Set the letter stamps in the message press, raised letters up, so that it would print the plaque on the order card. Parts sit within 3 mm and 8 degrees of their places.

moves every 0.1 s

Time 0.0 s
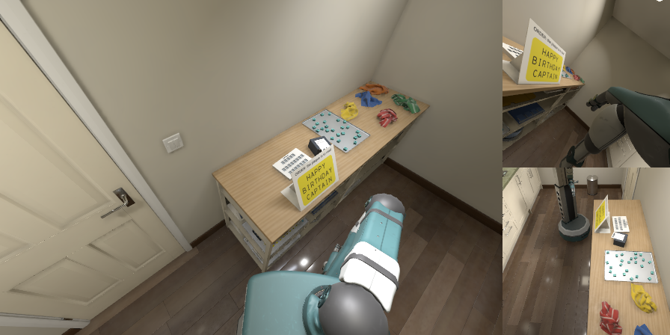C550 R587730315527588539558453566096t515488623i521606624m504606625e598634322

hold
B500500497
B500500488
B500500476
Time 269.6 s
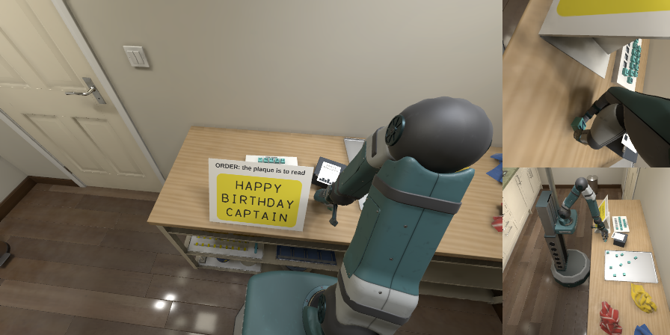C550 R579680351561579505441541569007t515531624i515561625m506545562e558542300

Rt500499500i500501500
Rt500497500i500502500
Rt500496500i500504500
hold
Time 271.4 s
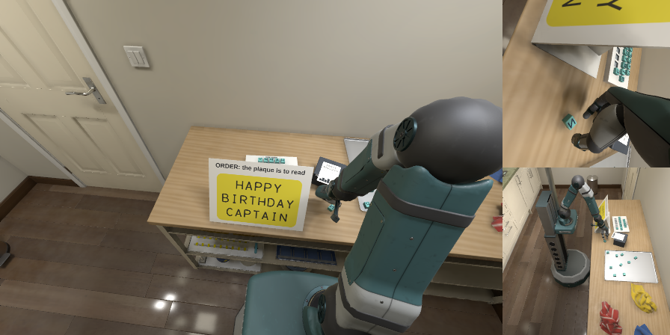C550 R579673351558581502444538574020t515523624i515573626m506544573e556539294

R504497503504529514500i500498500
R505499503506540519500
R506499502508548522500
R507500501509551523500
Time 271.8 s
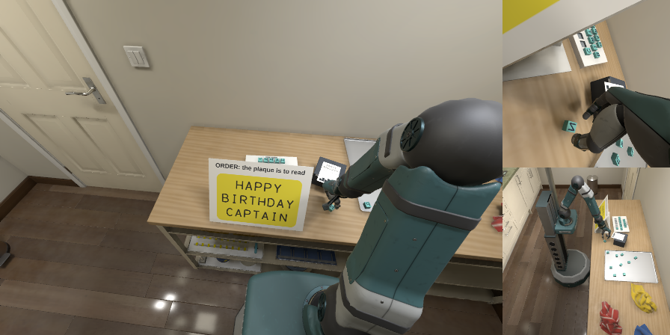C550 R580673351529594484488521597020t515523624i515572626m506543574e558539293

R508501499509552524500
R508501498509552524500
R507501497510550523500
R506501496510547521500
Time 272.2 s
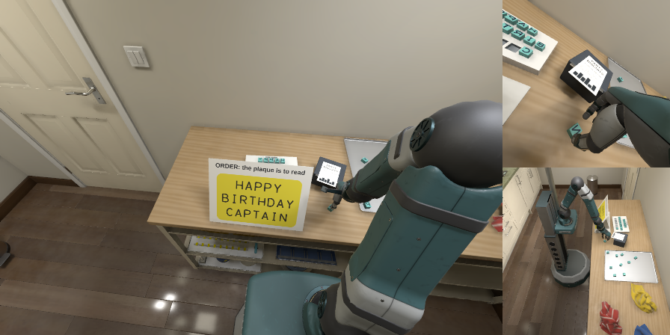C550 R581674351485599492552515584020t515523624i515572626m506543574e561539293

R505502496508538517500
R504504497505525511500
R503510498503513506500
R502516499i500498500
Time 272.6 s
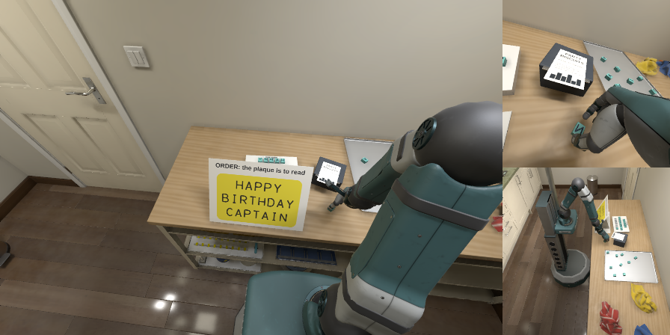C550 R582676350470595506574519565020t515523624i515572626m506543574e563540294

R501516499t500504501i500494500
R501512500500500500500i500494500
R500506500t500504500i500494499
R500503500t500506500i500495500
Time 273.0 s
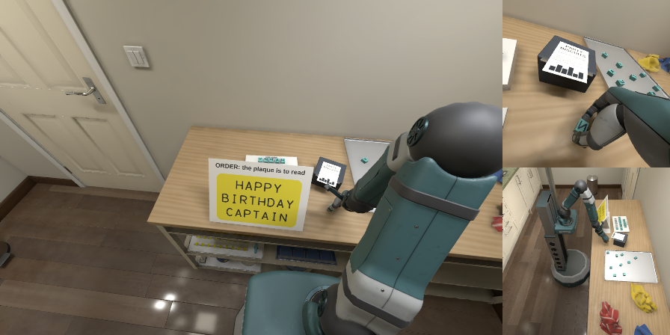C550 R582681350470595506574519565013t515526625i515565625m506543574e565543298

Rt500503499i500496499
Rt501507498i501493498m500500498
R500496500t501510497i502490497m500500497
R500491500m500500497
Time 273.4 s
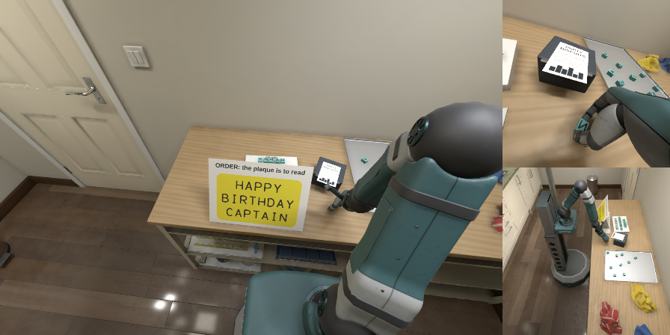C550 R582680350470595506574519565010t515529624i516564625m506544572e565543298

R499483501m500500497
R499475503500499500500i501490497m500500497
R492468513499496500500m500500497
R482463528498491500500m500500497
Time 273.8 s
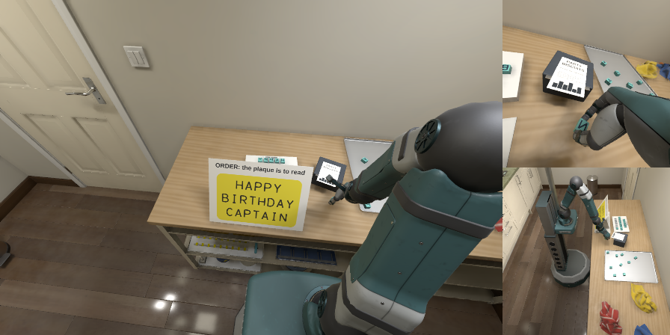C550 R579669354470595504571519567010t515529624i516563625m507544568e561538291

R470459543497487500500
R460457552497484500500m500500497
R451461553496483500500
R445468550496483500500m500500497
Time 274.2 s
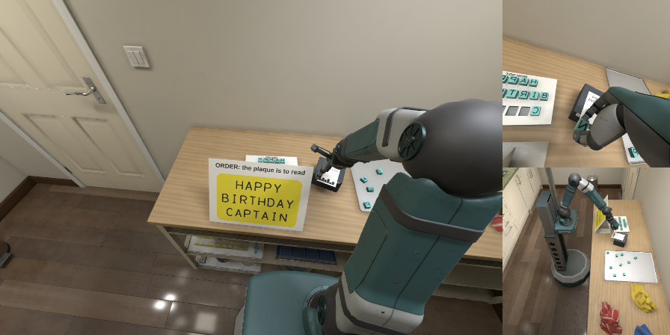C550 R564652373471595492554523581010t515529624i516563625m507544565e554536288

R441480544496483500500
R438490537497484500500
R434501530497484500500m500501499
R431511524497484500500
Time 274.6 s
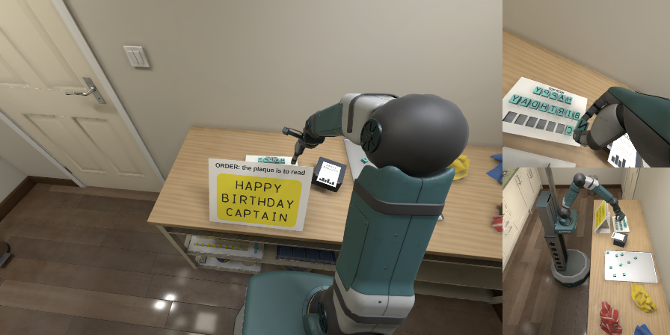C550 R539649387474595481534527590010t515529624i516563625m507544563e547540297

R428523517497483499500
R425534511497483499500
R429539504497484499500
R437540499498486499500
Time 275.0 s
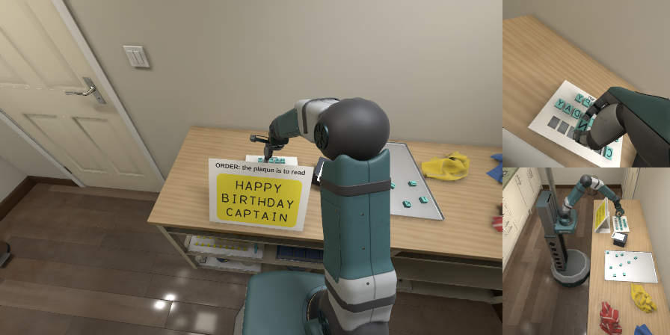C550 R512662391482594470513532594010t515529624i516563625m507545563e536548309

R455533497499490500500
R474524497
R489516498500499500500
R496510499
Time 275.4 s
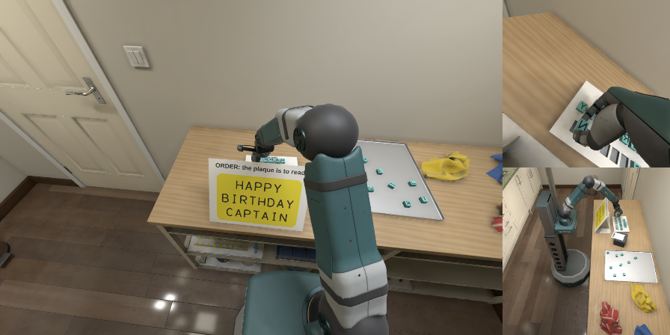C550 R502671390484594468507533594010t515529624i516563625m507545563e530554315

hold
R500502500
hold
hold
R500500500501500500500
